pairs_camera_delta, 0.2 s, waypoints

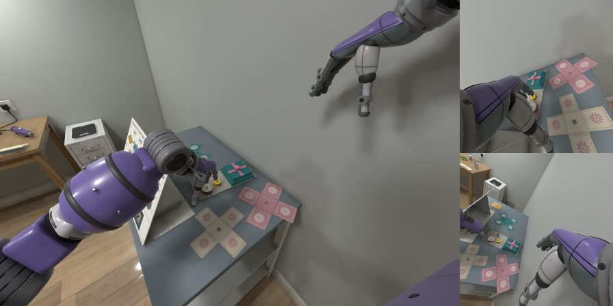R 214 -108 335, 0 80 60, -34 -56 76, 96, tips 15 -12 123, 21 106 124, 4 106 125, -13 107 122. L -73 110 508, -5 82 56, -43 49 -76, 72, tips 15 12 123, 15 -106 124, 6 -44 74, -10 -40 66. Base. Camera 575, 0 -80 -60

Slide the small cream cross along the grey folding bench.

R: position x=+0 y=+0 z=+0 | L: position x=+17 y=+43 z=+24 rotation rx=+0.3 ry=+6.1 rz=+3.1 grip=-1 thumb thumb_x=+0 thumb_y=+0 thumb_z=+0 index index_x=+0 index_y=+0 index_z=+0 middle middle_x=+0 middle_y=+0 middle_z=+0 ring ring_x=+0 ring_y=+0 ring_z=+0
